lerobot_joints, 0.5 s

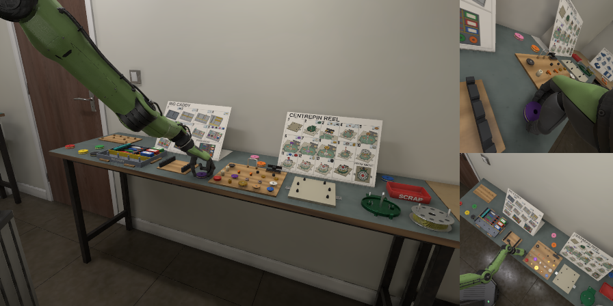R joints 10 38 52 -63 88, 382 -603 15, 0 0 -100, -9 -100 0, 42, tips 15 18 125, 24 75 125, 6 75 125, -10 40 66. Torso joints 845. Base. Camera -611 -442 455, 91 -26 -32, -27 -96 3
{"j1.pos": 10.3, "j2.pos": 37.6, "j3.pos": 51.8, "j4.pos": -63.2, "j5.pos": 88.0, "grip.pos": 44, "thumb_x.pos": 14.9, "thumb_y.pos": 17.8, "thumb_z.pos": 124.7, "index_x.pos": 23.6, "index_y.pos": 74.6, "index_z.pos": 125.4, "middle_x.pos": 6.2, "middle_y.pos": 75.5, "middle_z.pos": 125.5, "ring_x.pos": -10.3, "ring_y.pos": 39.9, "ring_z.pos": 65.7, "t1.pos": 845.3, "forward.pos": 0.0, "left.pos": 0.0, "turn_left.pos": 0.0}

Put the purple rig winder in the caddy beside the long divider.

{"j1.pos": 10.1, "j2.pos": 38.1, "j3.pos": 55.4, "j4.pos": -69.5, "j5.pos": 91.9, "grip.pos": 26, "thumb_x.pos": 16.0, "thumb_y.pos": 36.1, "thumb_z.pos": 120.8, "index_x.pos": 22.8, "index_y.pos": 64.8, "index_z.pos": 123.5, "middle_x.pos": 6.3, "middle_y.pos": 65.6, "middle_z.pos": 122.4, "ring_x.pos": -10.3, "ring_y.pos": 40.0, "ring_z.pos": 59.8, "t1.pos": 845.4, "forward.pos": 0.0, "left.pos": 0.0, "turn_left.pos": 0.0}
